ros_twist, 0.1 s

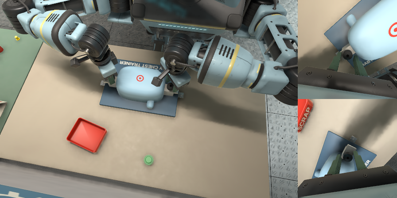R 358 -248 79, 1 0 -100, -77 -63 -1, 38. L 353 -6 78, 0 0 -100, -77 -64 0, 38. Base. Camera 692 -25 741, -37 -8 -92, -17 99 -2

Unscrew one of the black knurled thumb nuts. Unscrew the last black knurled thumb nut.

right_twist: {linear: {x: -0.010, y: -0.005, z: -0.008}, angular: {x: 0.02, y: -0.02, z: -1.86}}
right_gripper: {position: 0.043}
left_twist: {linear: {x: 0.007, y: 0.004, z: -0.005}, angular: {x: 0.03, y: 0.02, z: -1.85}}
left_gripper: {position: 0.043}
cmd_vel: {linear: {x: 0.000, y: 0.000}, angular: {z: 0.00}}
